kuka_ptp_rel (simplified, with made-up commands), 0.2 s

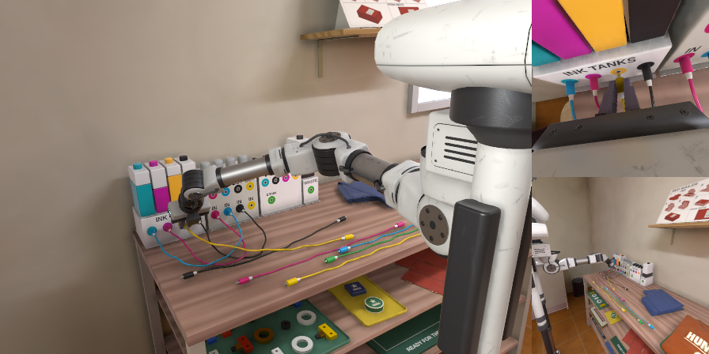R joints 12 95 -106 71 -120 58 73, 969 235 60, 67 0 -75, 1 -100 1, 13. Torso joints 619. Base. Camera -79 507 532, 84 -45 -31, -49 -87 -6

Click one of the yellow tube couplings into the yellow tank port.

PTP_REL {A1 -0.47, A2 -0.26, A3 0.07, A4 -1.35, A5 0.33, A6 -0.35, A7 -0.88}
GRIP(0.2)
